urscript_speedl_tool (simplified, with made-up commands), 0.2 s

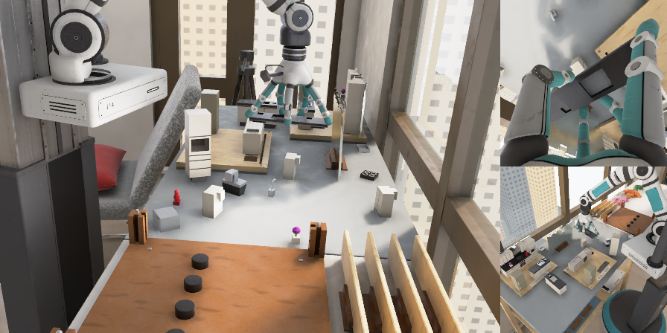R 117 363 1266, 0 100 0, 21 0 98, 59, tips 0 -37 146, 104 -34 137, 22 31 146, -22 31 146, -101 -33 138. Base. Camera 518, 1 37 93, 100 -4 0

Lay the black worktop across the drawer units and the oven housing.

speedl(in_tool([0.077, 0.107, 0.019, 0.01, 0.00, -1.07]), a=5)
rq_move(184)
set_thumb([0.000, 0.000, 0.000])
set_index([0.000, 0.000, 0.000])
set_middle([0.000, 0.000, 0.000])
set_ring([0.000, 0.000, 0.000])
set_little([0.000, 0.000, 0.000])
set_base([0.000, 0.000, 0.00])
